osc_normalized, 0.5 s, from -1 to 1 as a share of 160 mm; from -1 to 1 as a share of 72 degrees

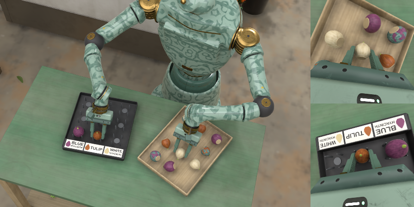R 725 -197 28, 55 15 -83, 26 -97 0, 38. L 636 170 30, 50 -2 -86, -4 -100 0, 43. Base. Camera 1446 366 1739, -49 -20 -85, -43 90 3

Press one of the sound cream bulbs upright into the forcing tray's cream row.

[0.003, 0.003, 0.095, 0.000, 0.000, 0.000, 1.00, 0.005, -0.005, 0.085, 0.000, 0.000, 0.000, 0.34, 0.000, 0.000, 0.000]
